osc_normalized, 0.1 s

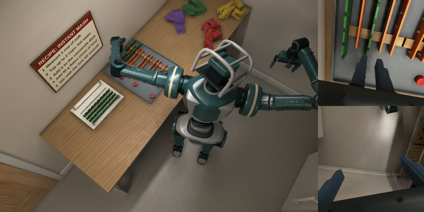R 313 -365 1161, 0 0 -100, 0 100 0, 110. L 290 662 891, -1 0 -100, -36 -93 0, 17. Base. Camera -610 72 2379, 38 14 -91, 27 -96 -3

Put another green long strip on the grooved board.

[0.000, 0.000, 0.000, 0.000, 0.000, 0.000, -1.00, 0.086, -0.021, -0.028, 0.000, 0.000, 0.000, 0.69, 0.000, 0.000, 0.000]
